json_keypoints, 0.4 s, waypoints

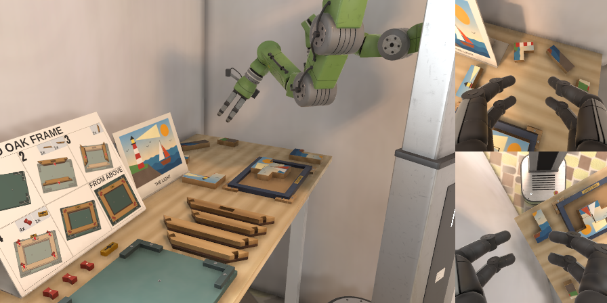R 414 -133 227, -21 0 -98, 0 100 0, 52, tips 18 -36 136, 18 32 131, -18 33 131, -18 -32 132. L 577 163 180, 40 39 -83, 69 -73 -1, 49, tips 18 33 146, 18 -32 147, -18 -32 147, -18 32 147. Base. Camera -581 1079 570, 73 -59 -34, -62 -79 2
{"right": {"points": [438.7, -133.6, 344.7, 413.7, -169.3, 227.2, 413.9, -97.2, 227.4], "thumb": [18.4, -36.2, 136.0], "index": [18.4, 31.8, 131.2], "middle": [-18.4, 32.6, 131.4], "ring": [-18.4, -32.3, 131.8]}, "left": {"points": [528.3, 116.4, 279.4, 600.2, 137.6, 179.5, 553.0, 187.8, 180.0], "thumb": [18.4, 32.9, 146.4], "index": [18.4, -32.0, 146.6], "middle": [-18.4, -32.0, 146.6], "ring": [-18.4, 32.0, 146.6]}, "base": [0.0, 0.0, 0.000]}

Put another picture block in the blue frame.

{"right": {"points": [439.7, -133.6, 345.7, 414.4, -165.7, 228.4, 414.6, -101.4, 228.4], "thumb": [18.4, -30.9, 134.2], "index": [18.4, 26.3, 129.1], "middle": [-18.4, 26.3, 129.1], "ring": [-18.4, -26.1, 129.2]}, "left": {"points": [596.2, 60.4, 273.5, 676.0, 70.9, 178.0, 638.4, 128.9, 177.9], "thumb": [18.4, 32.4, 146.1], "index": [18.4, -32.3, 146.6], "middle": [-18.4, -32.3, 146.6], "ring": [-18.4, 32.3, 146.6]}}
